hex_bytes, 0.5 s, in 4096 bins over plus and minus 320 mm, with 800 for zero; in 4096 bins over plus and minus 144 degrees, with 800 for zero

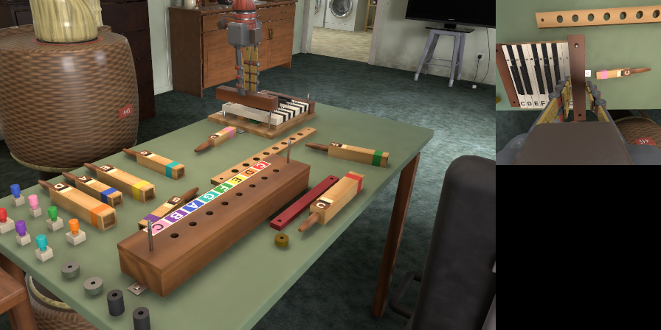R 5 337 1186, 5 100 1, -59 3 -81, 30. Base. Camera 468, 1 44 90, 100 -3 0

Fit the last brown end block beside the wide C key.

7FE801860800800800D43800800800
